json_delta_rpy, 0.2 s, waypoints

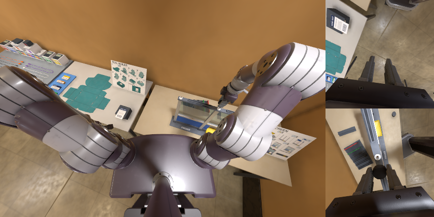R 345 -356 1272, 0 0 -100, -93 37 0, 35. L 172 383 1183, 3 22 -98, -100 -1 -4, 28. Base. Head 0 62. Camera 6 1 1831, 47 0 -88, 0 -100 0

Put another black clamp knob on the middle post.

{"right": {"position": {"x": 0.5, "y": 0.0, "z": -2.5}, "rotation": {"roll": 0.1, "pitch": 0.0, "yaw": 0.2}, "grip": 0.00}, "left": {"position": {"x": -0.3, "y": -1.1, "z": 0.4}, "rotation": {"roll": 0.1, "pitch": 0.0, "yaw": 0.0}}, "base": {"forward": 0.0, "left": -0.1, "turn_left": 0.0}, "head": {"pan": 0.1, "tilt": -0.1}}
